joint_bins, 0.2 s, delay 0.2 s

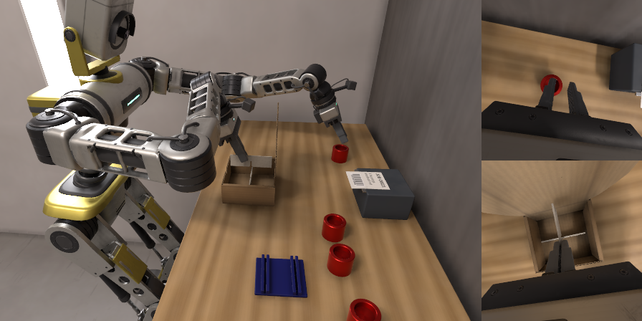R joints 90 18 -82 118 -111 101 96, 398 -10 104, 42 0 -91, 0 -100 0, 2. L joints 76 17 -54 58 -135 80 27, 686 159 92, 52 -3 -86, -5 -100 0, 24. Torso joints 348. Base. Camera 488 -749 533, -11 85 -51, 99 12 -2

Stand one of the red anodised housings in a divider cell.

122 128 121 129 119 124 132 0 122 128 126 128 126 121 129 55 128 128 128 128
